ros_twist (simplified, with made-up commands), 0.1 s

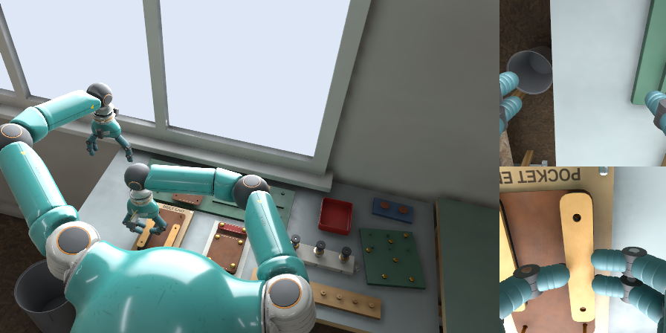R 361 208 41, -1 0 -100, 0 100 0, 16, tips 0 -19 130, 12 14 131, -12 14 131. L 570 409 110, 1 1 -100, -1 -100 -1, 108, tips 0 64 145, 12 -62 147, -12 -62 147. Base. Camera -372 -207 1158, 69 12 -71, 23 -97 7

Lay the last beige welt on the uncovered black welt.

right_twist: {linear: {x: 0.000, y: 0.001, z: -0.005}, angular: {x: 0.00, y: 0.00, z: -0.04}}
right_gripper: {position: 0.001}
right_thumb: {thumb_x: 0.000, thumb_y: 0.000, thumb_z: 0.000}
right_index: {index_x: 0.000, index_y: 0.000, index_z: 0.000}
right_middle: {middle_x: 0.000, middle_y: 0.000, middle_z: 0.000}
left_twist: {linear: {x: 0.000, y: 0.000, z: 0.000}, angular: {x: 0.00, y: 0.00, z: 0.00}}
left_gripper: {position: 0.108}
left_thumb: {thumb_x: 0.000, thumb_y: 0.000, thumb_z: 0.000}
left_index: {index_x: 0.000, index_y: 0.000, index_z: 0.000}
left_middle: {middle_x: 0.000, middle_y: 0.000, middle_z: 0.000}
cmd_vel: {linear: {x: 0.000, y: 0.000}, angular: {z: 0.00}}
